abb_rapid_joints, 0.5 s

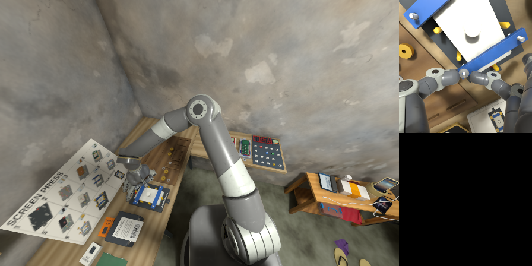R joints -15 57 56 105 -73 58 -43, 341 465 47, -4 6 -100, -59 81 7, 16, tips 0 -22 158, 30 103 173, 0 17 160, -30 102 173. Torso joints 762. Base. Camera 19 153 830, 67 -3 -74, -5 -100 0
MoveAbsJ [-15.3,56.8,56.1,105.3,-73.3,58.3,-42.8], vmax, fine, tool0;
g_MoveTo 15.5;
Set_thumb [0.0,-21.6,158.0];
Set_index [30.3,102.8,172.5];
Set_middle [0.0,17.2,160.1];
Set_ring [-30.3,102.4,172.8];
Set_torso [762.5];
Set_base [0.0,0.0,0.0];

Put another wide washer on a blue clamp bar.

MoveAbsJ [-13.6,55.2,57.6,105.7,-72.0,59.8,-43.2], vmax, fine, tool0;
g_MoveTo 19.8;
Set_thumb [0.0,-22.7,158.0];
Set_index [30.3,123.3,158.0];
Set_middle [0.0,20.7,160.1];
Set_ring [-30.3,124.2,157.4];
Set_base [-0.1,0.0,0.0];
